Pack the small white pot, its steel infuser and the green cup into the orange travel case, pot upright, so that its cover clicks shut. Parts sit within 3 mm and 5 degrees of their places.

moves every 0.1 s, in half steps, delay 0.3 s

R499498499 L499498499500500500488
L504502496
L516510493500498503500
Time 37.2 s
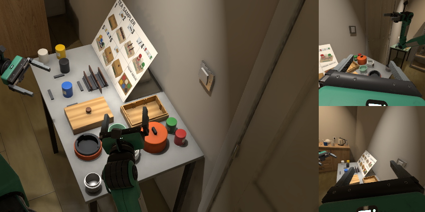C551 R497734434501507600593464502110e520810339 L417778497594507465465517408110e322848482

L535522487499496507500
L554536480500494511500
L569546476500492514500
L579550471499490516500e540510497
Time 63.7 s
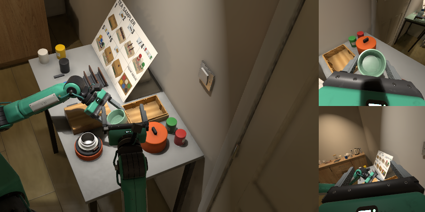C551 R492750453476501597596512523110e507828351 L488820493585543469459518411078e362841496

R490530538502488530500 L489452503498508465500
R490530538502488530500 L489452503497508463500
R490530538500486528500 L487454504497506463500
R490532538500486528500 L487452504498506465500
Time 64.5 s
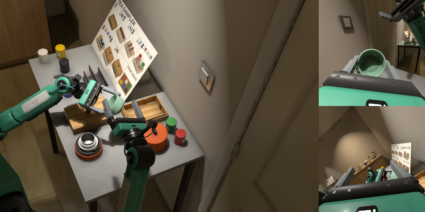C551 R489765470460485590574553542110e490842362 L484799496591492460465536414078e359848486

R492530537502486530500 L484452504497508463500
R492528537502486530500 L483452503498506465500
R492530537500488528500 L482454504500506463500
R493530535500488528500 L482454504500506463500
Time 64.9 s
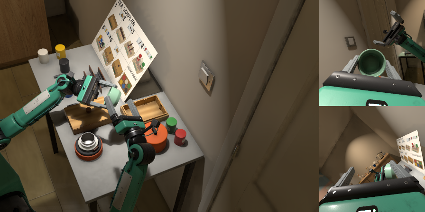C551 R487770478456476587558566548110e481846369 L481790497584470456470543415078e364851479

R493528533500488528500 L482456504497506466500
R493524530500490525500 L483460503497506469500
R494518523500492520500 L486466503498506476500
R497510514500494511500 L490474501500504483500
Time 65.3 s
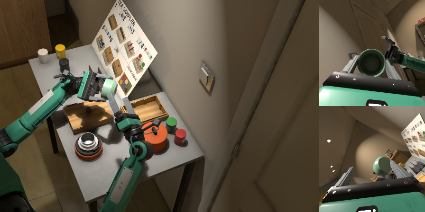C551 R486777486454466582537576553110e473849375 L477781498571448453479549415078e373851472

R499504507500498506500 L494486500499502490500
L497492497
hold
hold
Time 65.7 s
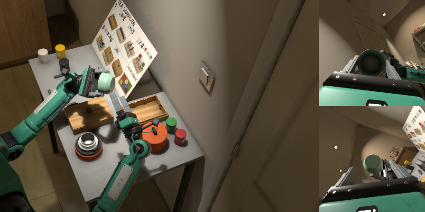C551 R485780490455461580526580554110e469850378 L475776499562438451483550415078e379850470

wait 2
L499498499501500499500
R497498497
hold
R497498497
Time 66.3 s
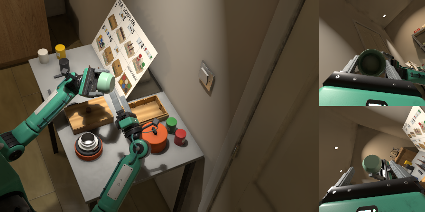C551 R485780490455461580527580554110e469850378 L475775499562438451484550415078e379850470

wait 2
R492492503
R483488511
R472482526
R465480536500498500500
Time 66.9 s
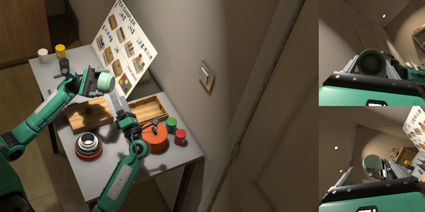C551 R485780490455461580527580554110e468850378 L475775499562438451484551415078e379850470

R463480537e490490538
R472484531
R480488523
R489490511
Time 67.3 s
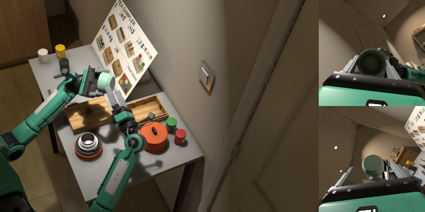C551 R479777496454461580526580554110e467848384 L475775499562438451484551415078e379850470

R493494504
hold
hold
hold
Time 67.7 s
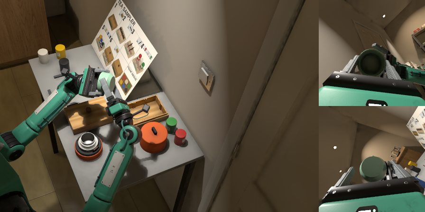C551 R475774501454461580526580554110e466847387 L475775499562438451484551415078e379850470

R500498497500500500460
R500498497500500500460
R499498499500500500460
R497498497500500500460
R496496496500500500490
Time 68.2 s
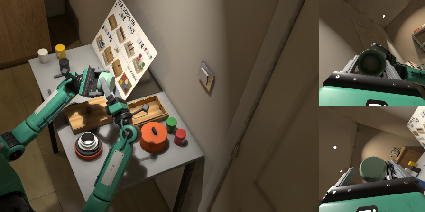C551 R475775501454461580526580554097e467847387 L475775499562438451484551415078e379850470

R497496497500500500490
R497496497500500500490
hold
hold
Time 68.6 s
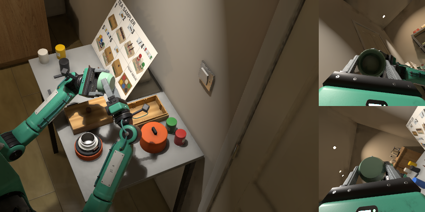C551 R475775501455461580526580554077e467847387 L475775499561438451483551415078e379850470

hold
hold
L499500499501498501532
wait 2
L500498497500500500500
L496504501
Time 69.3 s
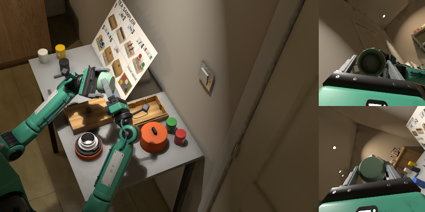C551 R475775501455461580526580554077e467847387 L475775499562438451484551415110e379850470

L489512509
R503500491 L476528521
R508502483 L463548534
R515510470501498496500 L461554537501500507500
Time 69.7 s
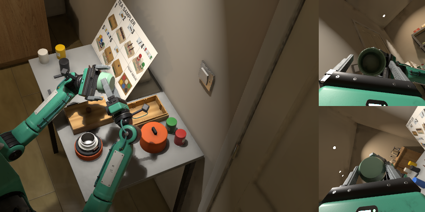C551 R475775501454461580526580554077e467847387 L473778500562438451484551415110e378851470

R520522457501498490500 L468548530504502518500e458500526
R512530456498498482500 L473536521507504527500e452496540
R498532465494496472500 L477528511509506534500e445492550
R484532473494494466500 L476518504509506537500
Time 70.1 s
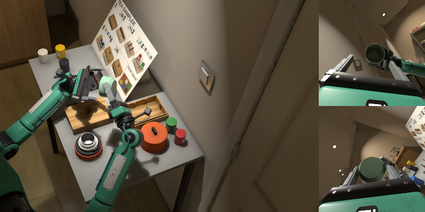C551 R479779494452464580530579554077e468848382 L466789508567445449478551417110e370852473

R477532480496494465500 L473508499509506537500
R473532485496496465500 L472502492509506537500
R472532483494496463500 L473498490509506537500
R472534483494494463500 L473496487510506535500
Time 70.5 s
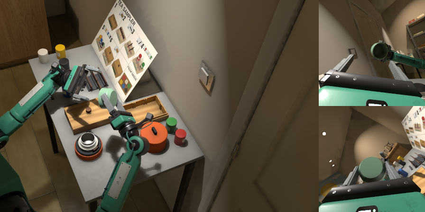C551 R476785489443478579545572553077e475848375 L461793509575466444463548421110e356850484

R474534483494494463500e525490486 L474492486510506535500
R476534485494494463500 L474492486509506537500
R474534483494494463500 L472492486509506537500
R476534482496496465500 L472492486510506535500
